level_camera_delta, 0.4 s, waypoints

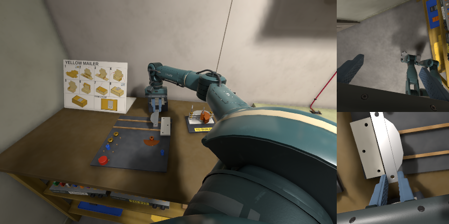R -61 420 584, 0 98 -21, -100 0 1, 20. L -559 141 -150, 0 100 0, 67 0 74, 110. Base. Head -48 37. Camera 499, 0 60 80, 100 0 0

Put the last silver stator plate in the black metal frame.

R578445499499554500490 L500500500 B500500500
